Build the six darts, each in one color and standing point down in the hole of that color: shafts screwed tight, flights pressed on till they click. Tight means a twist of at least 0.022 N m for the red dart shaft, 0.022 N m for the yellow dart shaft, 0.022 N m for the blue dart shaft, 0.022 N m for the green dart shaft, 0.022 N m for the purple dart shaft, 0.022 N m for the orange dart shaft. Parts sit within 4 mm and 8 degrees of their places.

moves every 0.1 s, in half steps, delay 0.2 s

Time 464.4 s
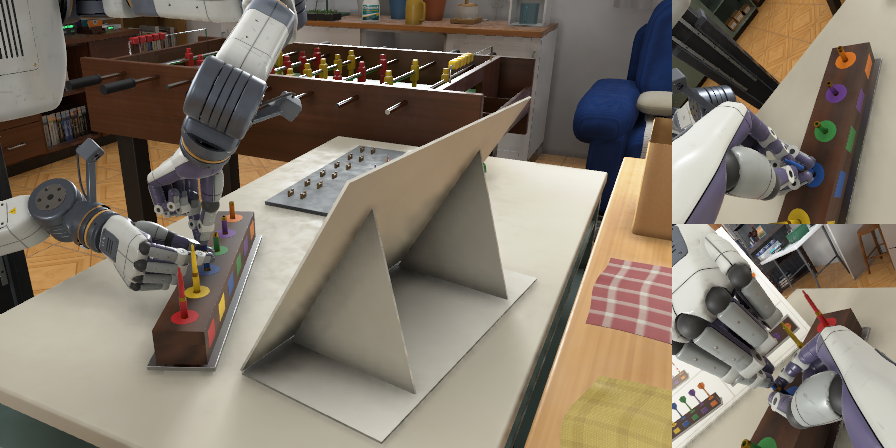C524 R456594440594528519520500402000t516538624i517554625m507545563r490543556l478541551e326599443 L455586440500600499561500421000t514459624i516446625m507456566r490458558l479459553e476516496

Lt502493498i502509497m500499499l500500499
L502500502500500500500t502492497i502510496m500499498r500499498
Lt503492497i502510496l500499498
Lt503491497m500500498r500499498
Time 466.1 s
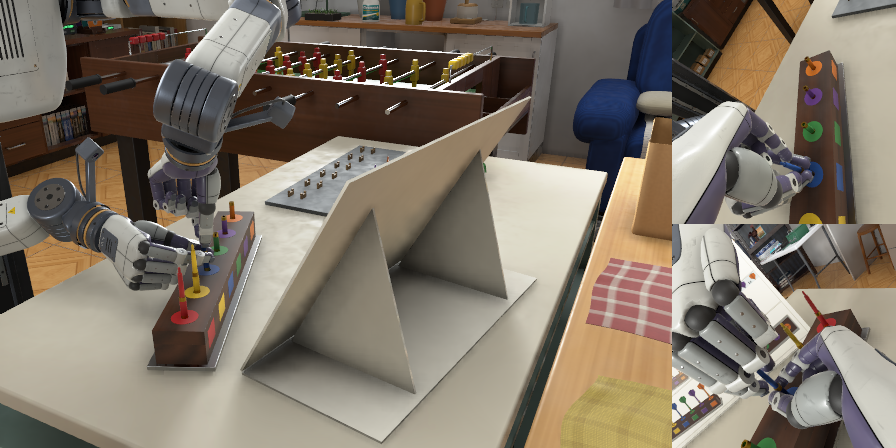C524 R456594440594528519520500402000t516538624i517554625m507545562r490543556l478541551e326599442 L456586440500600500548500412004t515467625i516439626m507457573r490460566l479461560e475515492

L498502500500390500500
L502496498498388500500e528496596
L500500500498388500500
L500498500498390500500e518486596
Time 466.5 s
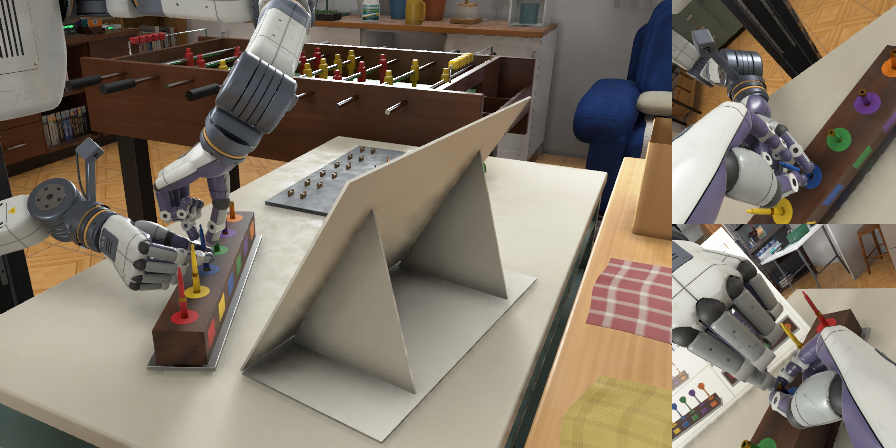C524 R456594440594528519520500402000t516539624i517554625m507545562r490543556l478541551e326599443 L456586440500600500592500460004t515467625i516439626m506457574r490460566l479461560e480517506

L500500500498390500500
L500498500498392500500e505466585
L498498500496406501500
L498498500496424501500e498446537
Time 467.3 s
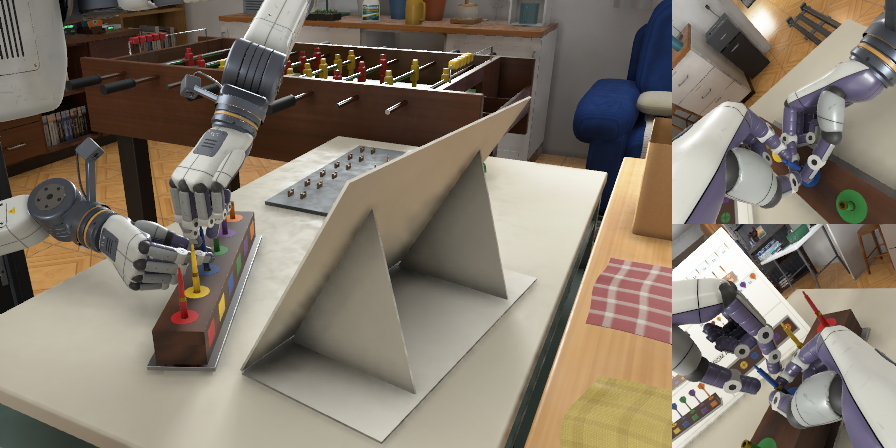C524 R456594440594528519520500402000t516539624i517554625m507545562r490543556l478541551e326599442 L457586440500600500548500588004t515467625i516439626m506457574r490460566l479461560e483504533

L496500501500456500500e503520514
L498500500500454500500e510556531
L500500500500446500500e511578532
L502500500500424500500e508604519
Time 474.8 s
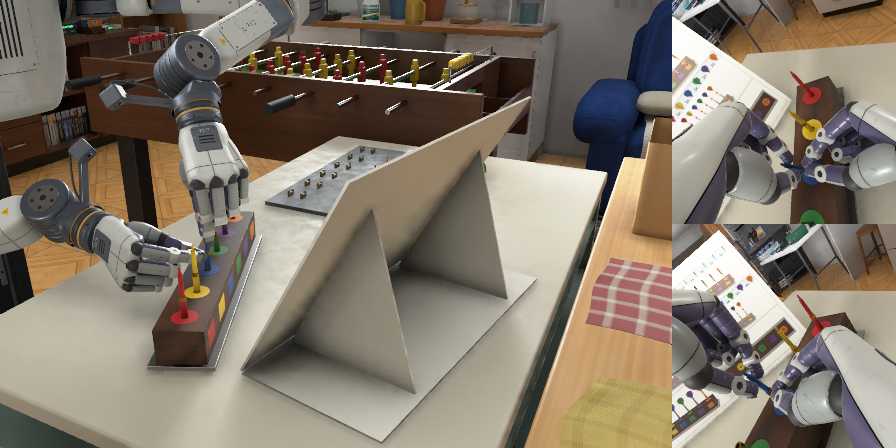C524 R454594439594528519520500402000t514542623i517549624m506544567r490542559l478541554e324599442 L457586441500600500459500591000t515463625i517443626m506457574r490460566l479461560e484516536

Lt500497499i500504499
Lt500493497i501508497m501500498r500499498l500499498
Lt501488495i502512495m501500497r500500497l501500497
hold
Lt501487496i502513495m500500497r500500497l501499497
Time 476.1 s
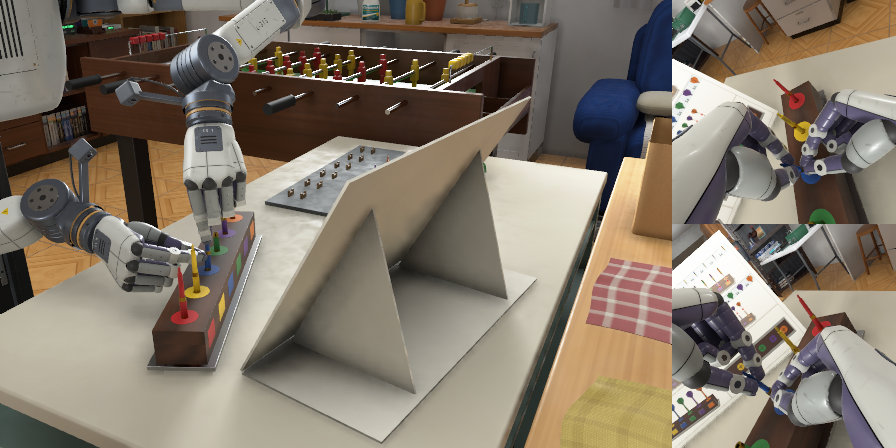C524 R454594439594528519520500402000t514542623i517549624m506544567r490542560l479541554e324599442 L457586441500600500487500599000t515461624i516445626m507457567r491460559l479460553e484512539

Rt502506498i501494498m500501498r500501498l500500498
Rt502507498m500501497r500501498l500501498 Lm500499498r500498499l500499499
Rt501500502i499502502m500499508r500498508l501498507
Lt499494498i501507498m500499500r500499500
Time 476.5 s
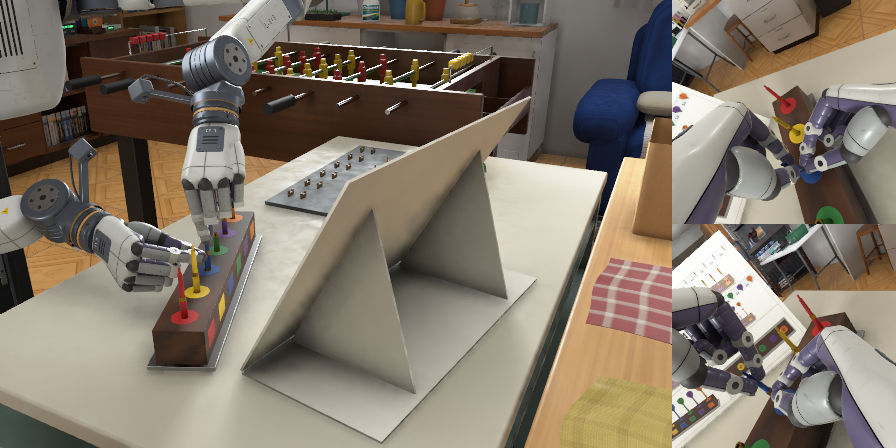C524 R454594439594528519520500402000t514542623i517549624m506545565r490542558l478541553e324598442 L457586441501600500496500600000t516461625i516445626m507456564r490459557l479459552e484510539

Rt501501501i499503501 Lt500499500i500499500m500501501r500501501l500501501
Rt501500499i500498499r500500502l500500502 Lt500502500i500498500m500501501
Rt502504498i501493498m500500499r500501498l500501498 Lt500504500i499496500
Rm500500497r500500497l500500497 Lt500506499i500495499m500500502r500501502l500500502
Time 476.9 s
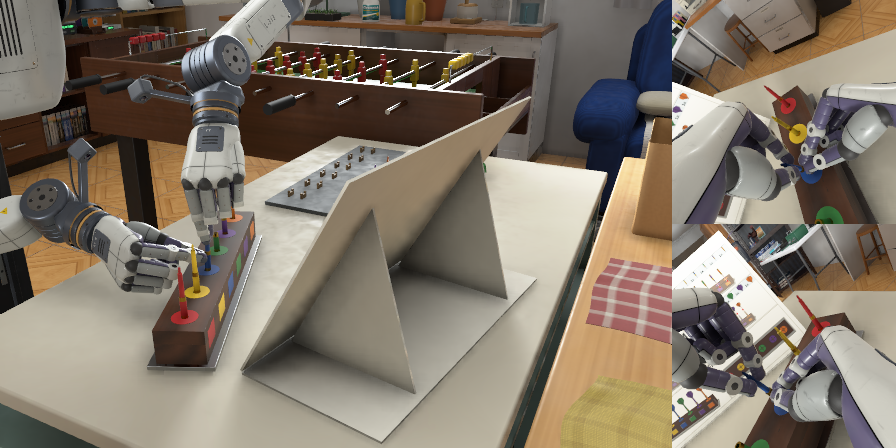C524 R454594439594528519520500402000t514542624i517551625m506543573r490540566l479539560e324598442 L457585441501600500496500600000t516462625i516444626m507456564r490459557l478459551e484510539

Rt502509498i502492497r500500497 Lt499505499i499496499m500500505l501501504
Rm500500497r500500497l500500497 Lt499503500m500500504r500501506l501501503
Rm500500497 Lm499500507l501502503
Rr500501498 L500502500500486502500l501501503
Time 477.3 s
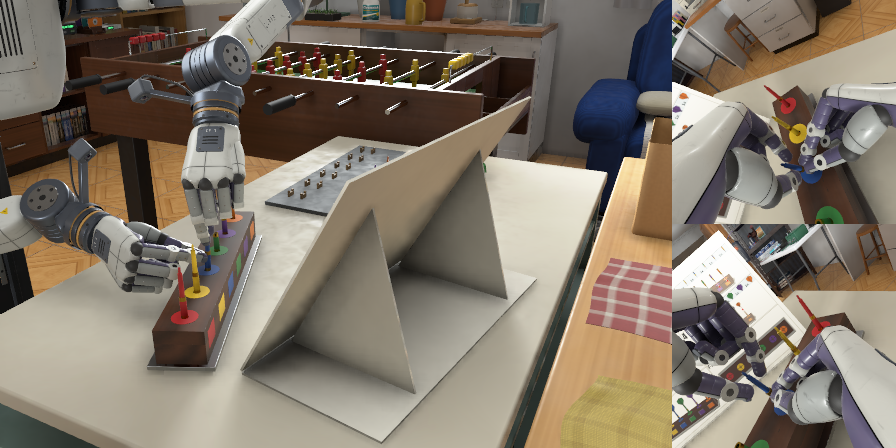C524 R454594439594528519520500402000t514542624i517550625m506544571r490540563l479539557e324598442 L457586441501600500496500600004t516467624i516440625m507456567r490460559l478460554e484510539

Ri500491497m500500498r500501498l500501499 L500502500500458502500t500499500m500500505r500500502l500500502
L500500502500436500500r500500502l500500502
L502500500498426498500
L502500500498440498500l500500502
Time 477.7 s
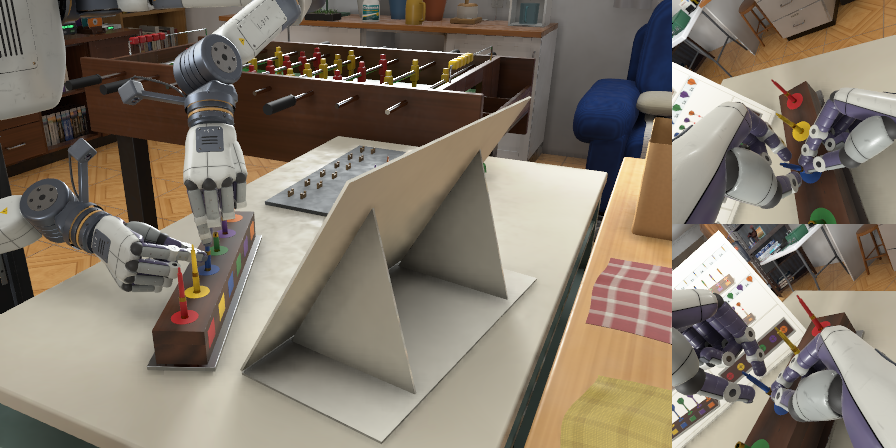C524 R454594439594528519520500402000t513543624i517549625m506544568r490541561l478540555e324598442 L457586441500600500478500597005t515467625i515439625m506457573r490460564l479461558e484512538

L502500500500470500500r500499501
Ri501492497
hold
hold
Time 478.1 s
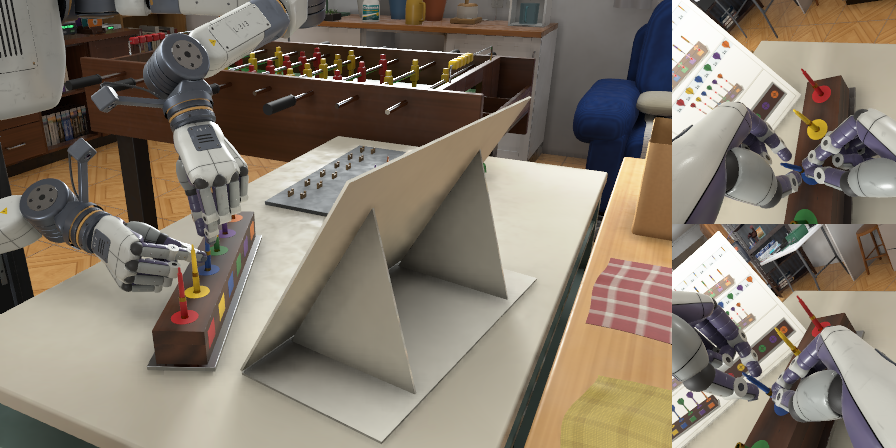C524 R454594439594528519520500402000t512543624i517549625m506544568r490541560l478540555e324598442 L457585441500600499447500585004t515467624i515439625m507457574r490460566l479461559e484517534

hold
hold
L502502500
hold
L502502502
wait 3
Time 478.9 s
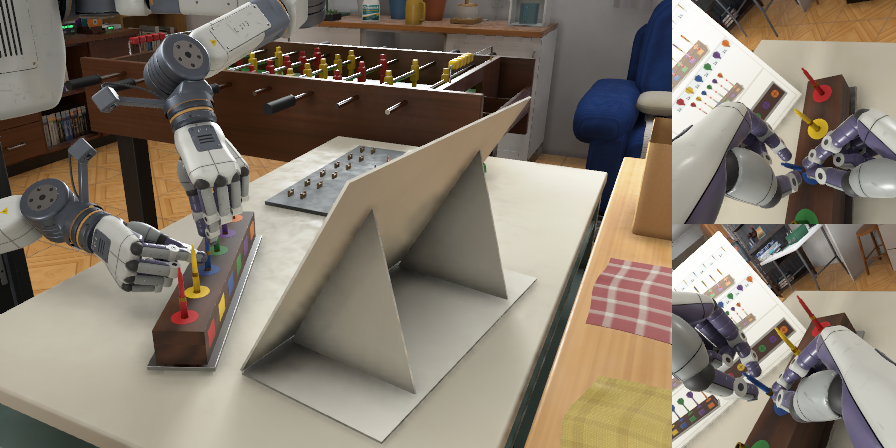C524 R454594439594528519520500402000t511542624i517549625m506544568r490541560l478540555e324598442 L458586441500600500447500585004t515467624i515439625m507457574r490460566l479461560e484517534

Rt505504499i501497499m500500501r500500501l501500501
Rt504495500i499507501m500500504r500499503l501499503
Rt504490500i498514501m500500506r500498504
Rt504489500i498515501l500498503
Rt503489501i499508500m500500503r500500502l500500502
Rt501495500r500500502
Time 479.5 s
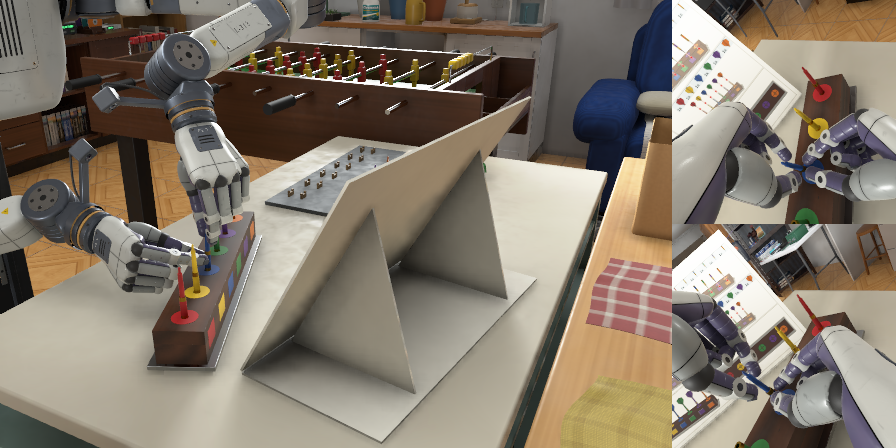C524 R454594439594528519520500402000t514536624i516558626m506543572r490540563l479539557e324598442 L458586441500600500447500585004t515467624i515439625m507457574r490460566l479461560e484517534

Rt500499500r500501501l500501501
Rr500501501l500500501
hold
hold
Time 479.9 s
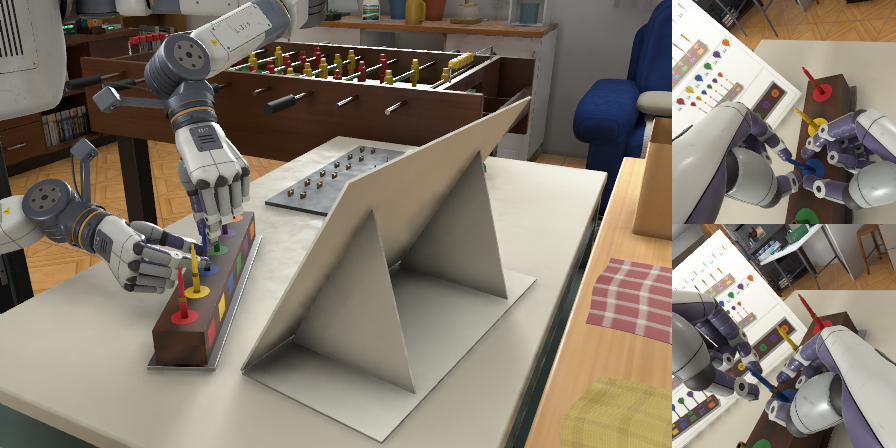C524 R454594439594528519520500402009t515530624i515563626m506543574r490540565l479539559e324598442 L458586441500600500447500585004t515467624i515439625m507457574r490460566l479461560e484517534

hold
R502500502
hold
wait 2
Rt500504501i501494500
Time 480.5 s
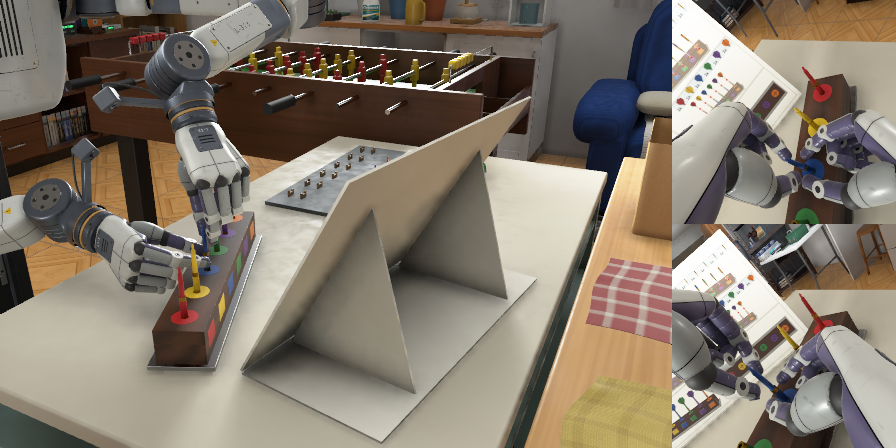C524 R455594439594528519520500402008t515530624i515563626m506543574r490540566l479539560e325598442 L458586441500600500447500585004t515467624i515439625m507457574r490460566l479461560e484517534

hold
Rt500505500i501493500
Rt500506500i501493500
Rt500506499i501494499
Rt500502499i500497499
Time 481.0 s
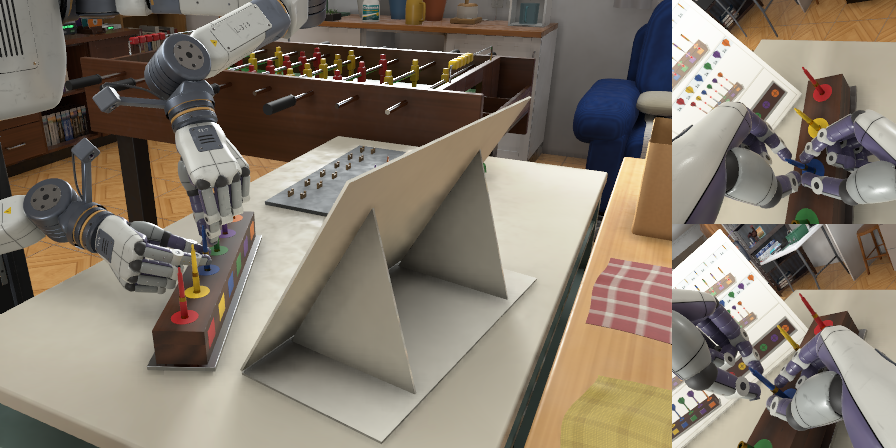C524 R455594439594528519520500402002t515534625i516557626m506543574r490540566l479539560e325598442 L458586441500600500447500585004t515467624i515439625m507457574r490460566l479461560e484517534

Rt500505498i500493497m500500499l500500499
Rt501511496i501492496m500500497r500500497l501500497
Rt501513496i501491496
Ri501492497m500500497 L500500500
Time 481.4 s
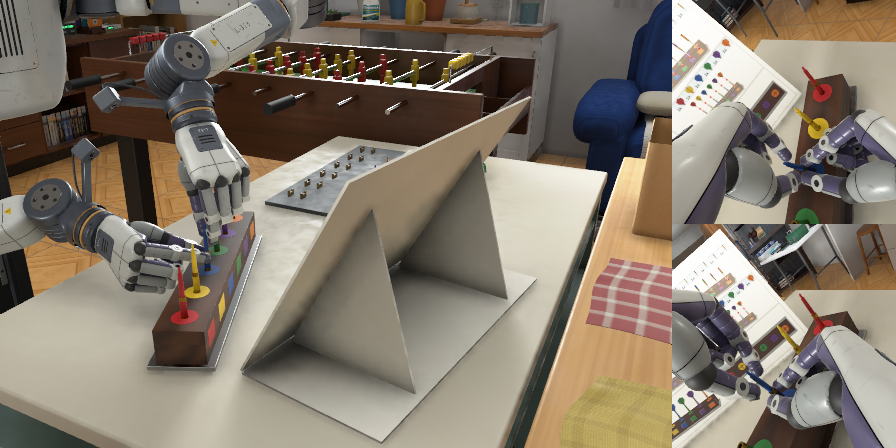C524 R455594439594528519520500402000t515535625i517553626m506543574r490540566l479539560e325598442 L458586441500600500447500585004t515467624i515439625m507457574r490460566l479461560e484517534

Rt501512496m500500497r500500497l501500497
Rm500500497
Rm500500497r500500497
Rm500500497r500500497l500500498
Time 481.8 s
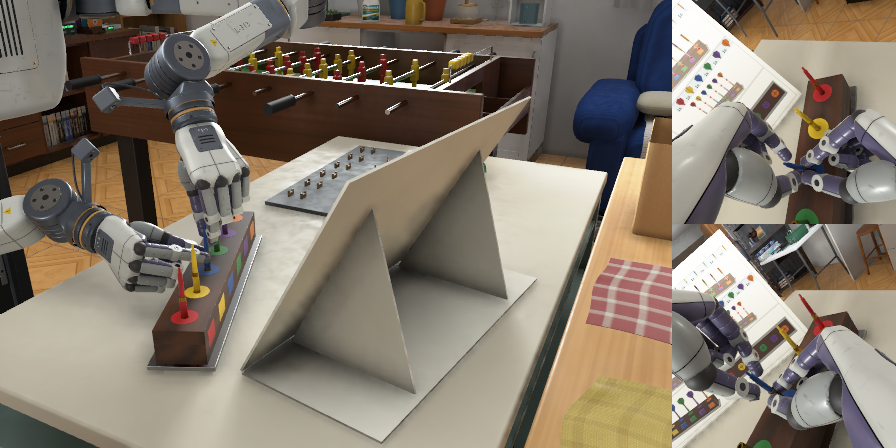C524 R455594439594528519520500402000t515535625i517552626m506544570r490540563l479539556e325598442 L458586441500600500447500585004t515467624i515439625m507457574r490460566l479461560e484517534

hold
Rm500500497r500501497l500501498
R500500500 L497500496e500494492
L495500495
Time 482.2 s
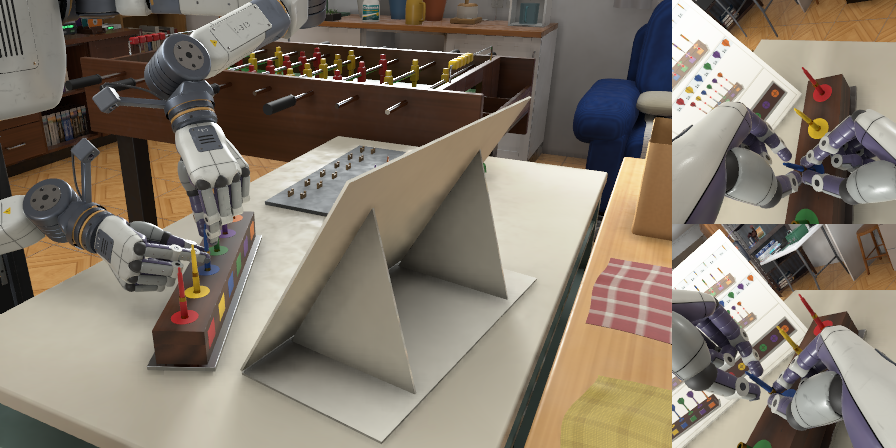C524 R454594439594528519520500402000t515535624i517552626m507544567r491540559l479539553e325598442 L458586441500600500447500585004t515467624i515439625m507457574r490460566l479461560e484517534

Rm500501498r499501499l500501499 L495500495
hold
Rt502508498i501498499m500501499r499501499
Rt501503499i500499499m500500501r500501500l500501501
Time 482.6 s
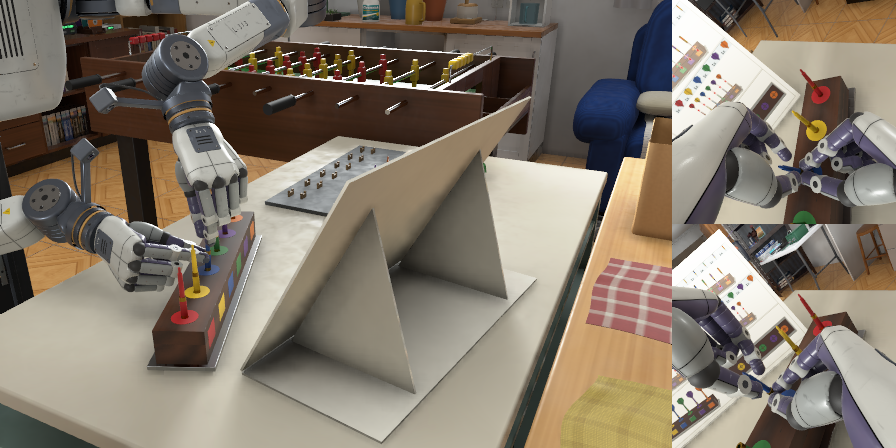C524 R454594439594528519520500402000t515537624i517550625m507544564r490541557l479540552e325599442 L457586440500600500447500585004t515467624i515439625m507457574r490460566l479461560e484517532

Rm500500502r500500501l500500501
Rr500500502
R504500501m500500502l500499501 L502500502
Ri500499499
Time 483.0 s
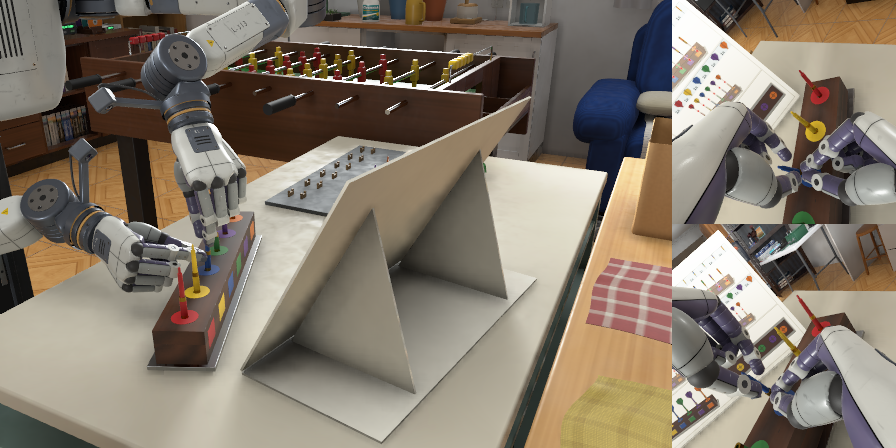C524 R454594439594528519520500402000t514540623i517547624m507544565r490542558l478541552e324599442 L457586440500600500447500585004t515467624i515439625m507457574r490460566l479461560e484517532

R504500501t501506499i500498499 L504500501
Rt502507499i501496498 L502500502
hold
R504500501t502508498i501495498
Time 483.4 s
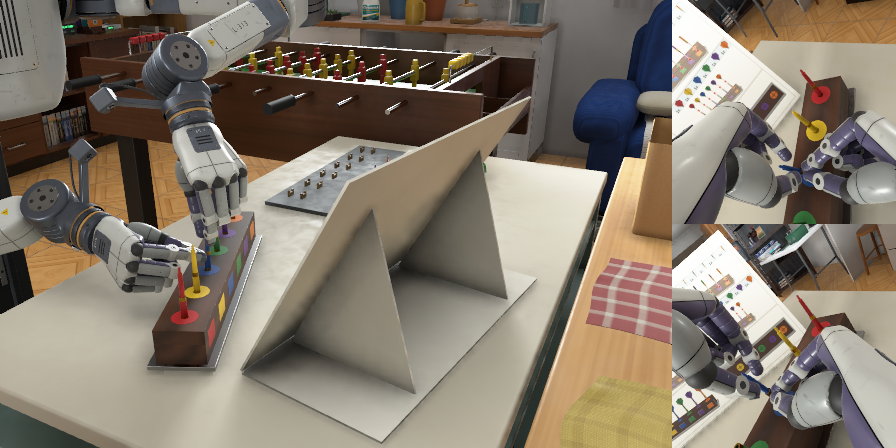C524 R454594439594528519520500402000t514540623i517547624m506544566r490542559l478540553e324599442 L457586440500600500447500585004t515467624i515439625m507457574r490460566l479461560e484517532

Rt502508498
L502502502
Ri501495498
Rt502507499i500499500m500499502r500500501l501500501 L503502504
Rr500499502l501500502 L502500502
hold
Rt504510497i501492497
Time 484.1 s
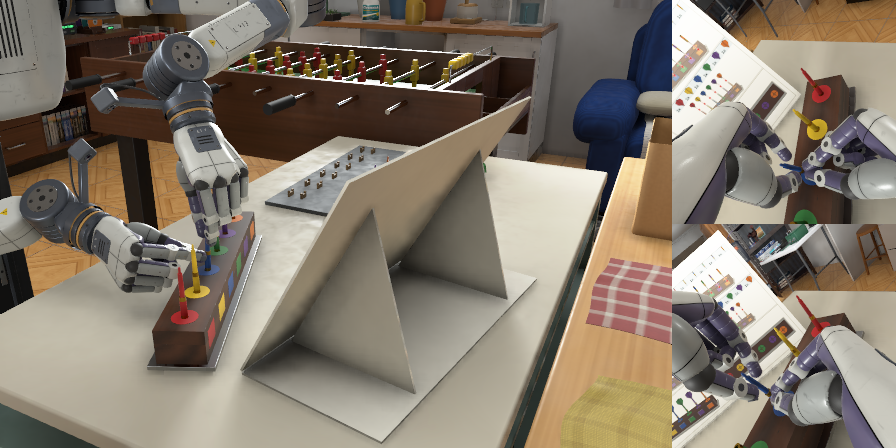C524 R454594439594528519520500402000t512539624i518547624m506544567r490542559l478540554e324599442 L457586441500600500447500585004t515467624i515439625m507457574r490460566l479461560e484517533

Rm500500499r500500499l500500499
Lt500495500i501503501
hold
Lt500495500i501504500
Lt499495500i500507500
Lt499499500
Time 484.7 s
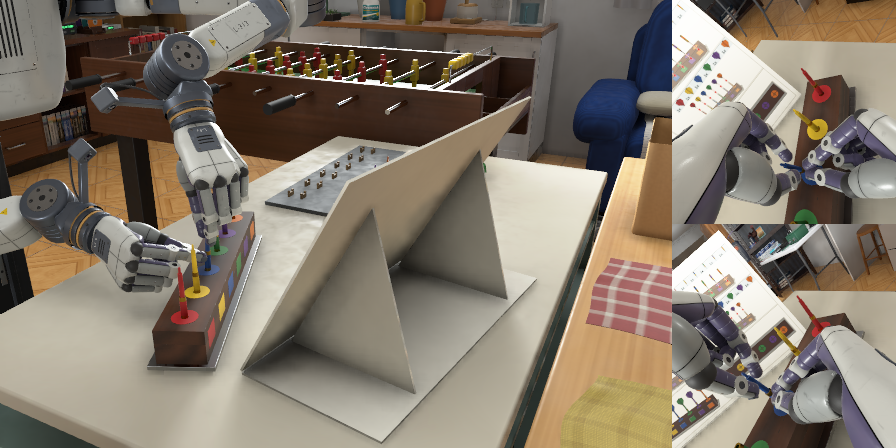C524 R454594439594528519520500402000t512540624i517548625m507543567r490541560l478540554e324599442 L457586441500600500447500585000t515464625i516440626m507457574r490460566l479461560e484517533

Lt500501500i501506500
Lt501495498i501505498
Lt501489496i501509496m500500498r500500498l500499498
Lt501485495i502511495m500500497r500500497l501500497
